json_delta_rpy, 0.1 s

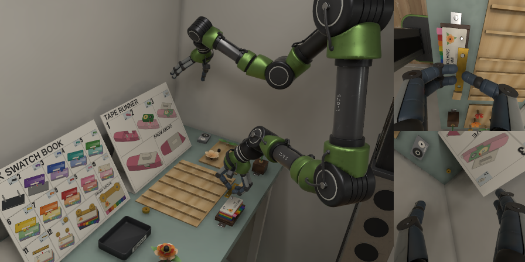R 693 -275 1123, 45 -4 -89, 52 82 22, 126, tips 0 -75 146, 12 74 147, -12 74 147. L 320 68 899, 2 -3 -100, 100 -2 2, 6, tips 0 12 129, 12 -11 131, -12 -11 131. Base. Camera -7 1119 1675, 37 -81 -46, -88 -46 9

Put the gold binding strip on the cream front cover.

{"left": {"position": {"x": 0.1, "y": 2.3, "z": -6.5}, "grip": 0.00}}
